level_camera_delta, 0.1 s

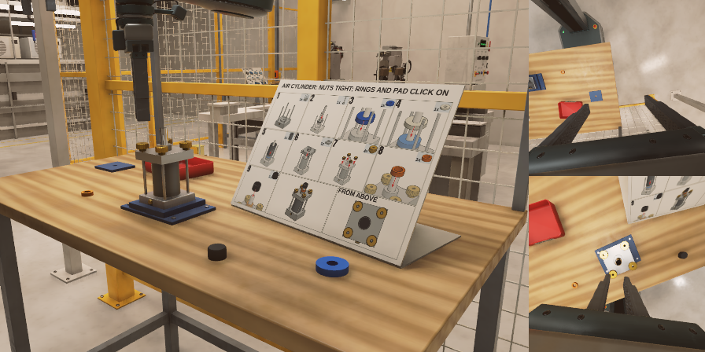R -243 95 895, 0 100 0, 33 0 -94, 31. L -638 -157 1349, 0 100 0, -79 0 62, 128. Base. Camera 1140, 0 24 97, 100 1 0

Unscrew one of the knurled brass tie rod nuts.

R538522472499561500500 L500500500500500500500 B500500500
